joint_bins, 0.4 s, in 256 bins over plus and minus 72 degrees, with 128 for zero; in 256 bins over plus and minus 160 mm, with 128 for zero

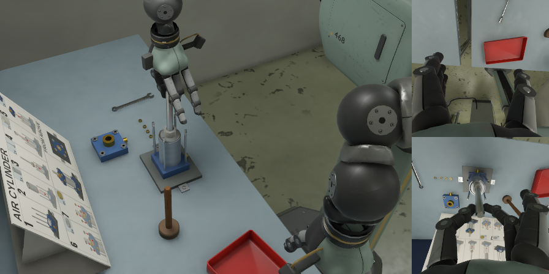R joints 129 30 -123 106 -67 30 63, 520 -160 260, -1 5 -100, -17 98 5, 10, tips 0 -16 144, 23 78 145, 0 11 146, -23 87 141. L joints -33 139 32 90 -77 39 -148, 537 401 340, 0 0 -100, 0 -100 0, 126, tips 0 76 145, 23 -74 147, 0 -74 147, -23 -74 147. Torso joints 815. Base. Camera 866 606 996, -35 -60 -72, -88 47 4

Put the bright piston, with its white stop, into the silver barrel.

126 128 128 129 129 126 129 0 128 128 128 128 128 128 128 128 128 128 128 128 128 128 128 128 128 128 128 255 128 128 128 128 128 128 128 128 128 128 128 128 128 128 128 128
